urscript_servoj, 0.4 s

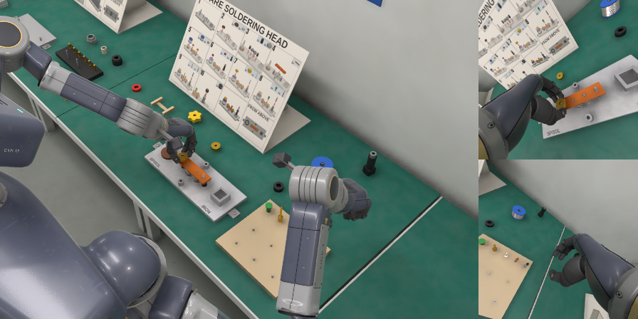R joints 75 76 -60 104 60 -91 31, 478 -395 192, 0 0 -100, 97 -26 0, 30, tips 15 24 124, 24 69 125, 6 69 125, -10 40 66, -22 39 59. L joints 21 106 -119 96 63 -49 84, 539 56 57, -1 1 -100, -99 13 1, 18, tips 15 -30 124, 23 -64 126, 6 -62 125, -10 -42 57, -22 -41 51. Torso joints 502. Base. Camera -175 -587 1097, 56 37 -74, 54 -84 0
servoj([1.3161, 1.3195, -1.0423, 1.8132, 1.0540, -1.5915, 0.5365]) # right
rq_move(175) # right
set_thumb([0.015, 0.024, 0.124]) # right
set_index([0.024, 0.069, 0.125]) # right
set_middle([0.006, 0.069, 0.125]) # right
set_ring([-0.010, 0.040, 0.066]) # right
set_little([-0.022, 0.039, 0.059]) # right
servoj([0.3708, 1.8585, -2.0701, 1.6681, 1.1000, -0.8519, 1.4610]) # left
rq_move(207) # left
set_thumb([0.015, -0.030, 0.124]) # left
set_index([0.023, -0.064, 0.126]) # left
set_middle([0.006, -0.062, 0.125]) # left
set_ring([-0.010, -0.042, 0.057]) # left
set_little([-0.022, -0.041, 0.051]) # left
set_torso([0.502])
set_base([0.000, 0.000, 0.0000])

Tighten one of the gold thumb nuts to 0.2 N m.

servoj([1.3175, 1.3194, -1.0420, 1.8160, 1.0537, -1.5922, 0.5374]) # right
rq_move(174) # right
set_thumb([0.014, 0.024, 0.124]) # right
set_index([0.024, 0.070, 0.125]) # right
set_middle([0.006, 0.070, 0.125]) # right
servoj([0.4905, 1.8637, -2.0962, 1.6040, 1.5223, -0.4612, 0.5570]) # left
rq_move(246) # left
set_thumb([0.017, -0.046, 0.119]) # left
set_index([0.022, -0.054, 0.122]) # left
set_middle([0.005, -0.058, 0.123]) # left
set_ring([-0.010, -0.043, 0.056]) # left
set_base([0.000, 0.000, 0.0002])
